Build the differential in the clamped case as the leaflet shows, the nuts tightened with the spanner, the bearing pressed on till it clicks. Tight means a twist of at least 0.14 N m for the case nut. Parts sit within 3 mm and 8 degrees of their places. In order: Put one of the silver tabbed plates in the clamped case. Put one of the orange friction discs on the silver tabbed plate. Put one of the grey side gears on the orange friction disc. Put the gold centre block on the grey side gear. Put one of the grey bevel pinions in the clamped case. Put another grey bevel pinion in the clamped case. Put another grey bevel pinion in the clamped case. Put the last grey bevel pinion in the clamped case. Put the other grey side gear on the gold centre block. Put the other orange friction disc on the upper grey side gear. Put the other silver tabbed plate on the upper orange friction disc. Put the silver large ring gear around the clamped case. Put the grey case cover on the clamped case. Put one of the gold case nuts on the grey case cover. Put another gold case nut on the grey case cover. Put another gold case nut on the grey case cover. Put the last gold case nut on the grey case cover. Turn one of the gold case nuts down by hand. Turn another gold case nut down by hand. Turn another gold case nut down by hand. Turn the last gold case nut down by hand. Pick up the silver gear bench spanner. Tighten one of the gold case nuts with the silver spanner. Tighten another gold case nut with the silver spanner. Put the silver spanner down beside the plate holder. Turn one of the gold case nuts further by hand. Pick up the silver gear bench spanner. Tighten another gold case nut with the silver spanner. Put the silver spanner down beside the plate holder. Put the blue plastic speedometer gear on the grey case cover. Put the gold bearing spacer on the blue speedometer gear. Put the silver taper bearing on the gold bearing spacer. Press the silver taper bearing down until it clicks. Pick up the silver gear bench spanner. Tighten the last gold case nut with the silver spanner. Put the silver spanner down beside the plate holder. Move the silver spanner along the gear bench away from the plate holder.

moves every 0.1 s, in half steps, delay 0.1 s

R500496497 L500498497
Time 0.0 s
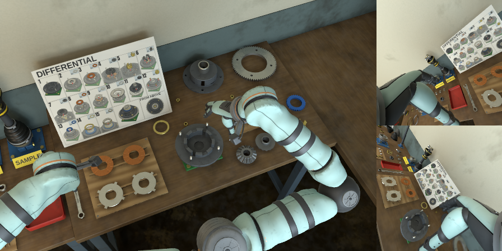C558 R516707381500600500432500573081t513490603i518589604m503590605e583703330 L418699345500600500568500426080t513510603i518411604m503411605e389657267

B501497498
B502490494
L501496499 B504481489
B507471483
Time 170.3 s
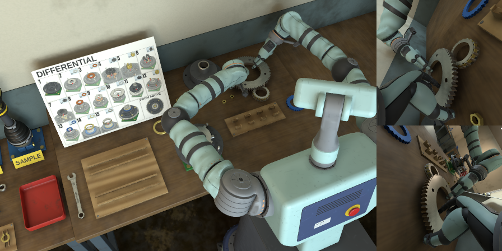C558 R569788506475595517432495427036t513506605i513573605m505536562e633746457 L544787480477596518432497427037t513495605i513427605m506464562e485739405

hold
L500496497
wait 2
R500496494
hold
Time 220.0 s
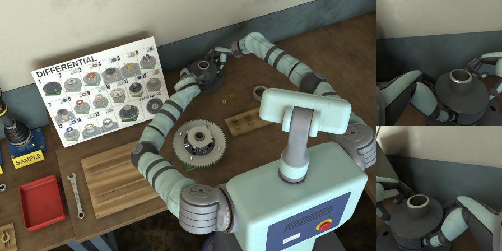C558 R520784499451577459436500577040t513504604i513577605m505536562e602745441 L503783485550576541564500423039t513496604i513424605m506464562e460755383

Rt501527497i501477500m500500497 Lt501482499i502523498m500500498
Rt501531495i502469498 Lt501472496i503535494m500500497
Rm500500497 Lt501470496
Rt501532494i502471497 Li502531494m500500497
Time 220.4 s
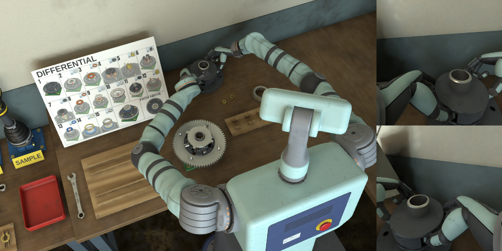C558 R520784499451577459436500577037t514506605i513575606m505537558e602746441 L503783485550576542564500423036t513495604i513428605m506464559e461755383

Rm500500497 Li502530494
Lm500500497
hold
R503492497i501471496m500500498 L499494496
R503490497 L499492496m500500498
R503486497 L499488496
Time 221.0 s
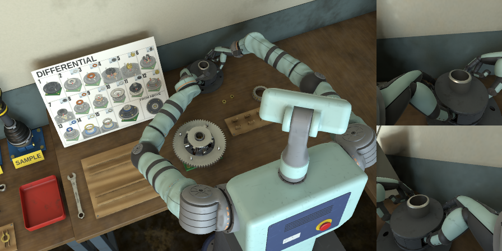C558 R519783499451577459436500577037t513507605i513575606m506537555e602745441 L503783485550576541564500423036t513495604i513428605m506464555e460755383

R503482497m500501498 L499482496
R504476496 L500476494m500499498
R505470493 L500472492
R505472493 L499474490
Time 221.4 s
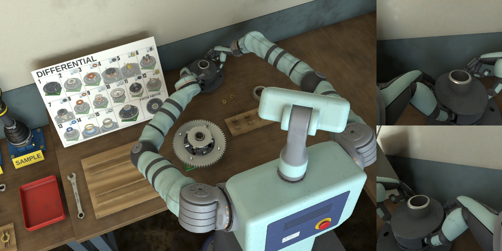C558 R519782499451577459436500577037t512507605i513575606m506538553e604745442 L504782486550576541564499423037t512495604i512428605m506463553e460754383

R505476493 L499478490
R504480496 L499482493
hold
hold
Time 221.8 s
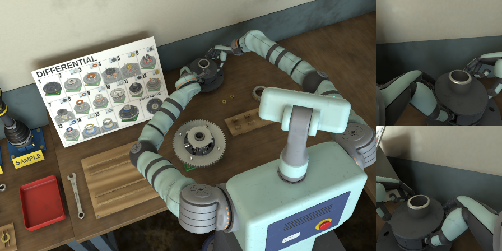C558 R519780498451577459436500577037t512507605i513575606m506538553e604744442 L504780485550576541564500423037t512495604i512428605m506463553e460754383

hold
hold
R504482496 L499484493
R504478496 L499480493
R506470497 L500472494
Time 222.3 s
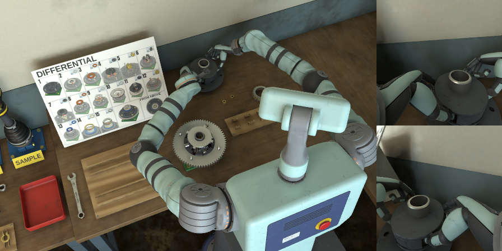C558 R519780498451577459436500577037t512507605i513575606m506538553e605744442 L504780485550576541564500423037t512495604i512428605m506463553e460753383

R504464496 L499466493
R508458491 L502460487
R512452484t504532494e519480507 L507454481
R517448477 L513450472
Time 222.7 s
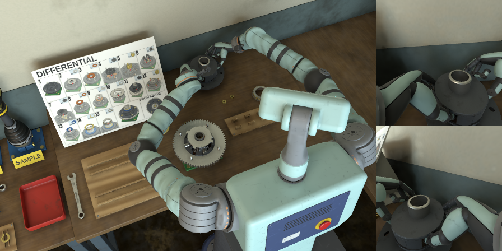C558 R520775497451577459436500577037t512507605i513575606m506538553e609741443 L504775484550576541564499423037t512495604i512428605m506463553e458751384

R521446470 L515448465
R523448466 L518450463t504470496
R523450466 L519452461
R523452463 L519454459e489482499
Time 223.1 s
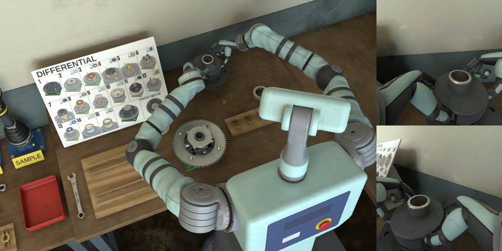C558 R524767491451577459436500577037t512507605i513575606m506538553e619738444 L508766478550576542564500423037t512495604i513428605m506463553e456750383

R525452462 L518450457
R525454462 L518452457
R525456462 L518456457
R525456462 L518458457
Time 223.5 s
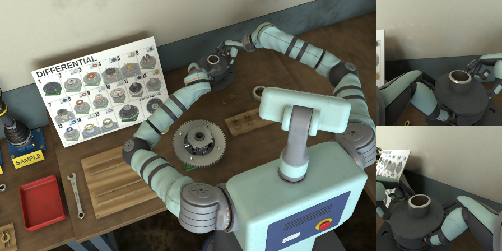C558 R528759483451577459436500577037t514507605i513574605m506538553e628734443 L512759470550576542564500423037t514496605i512429605m506463553e455747382

R526456460 L519458456
R528458459500502500500 L519458456501504501500
R529460458500504500500 L519462456501506501500
R529464455500508500500 L519468456500510500500t501469496i503529495
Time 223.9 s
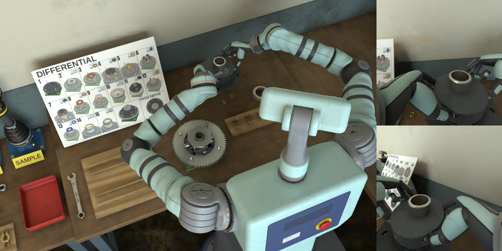C558 R533753474450577460437500578037t514507605i513574605m506538553e637730441 L517752462550576541563500422037t514496605i512429605m506463553e454745383

R532470452500514500500 L518472457500514500500
R533476449500518500500 L516476458500518500500
R533482449500520500500 L515482460500520500500
R530486449501520501500 L515486460501522501500
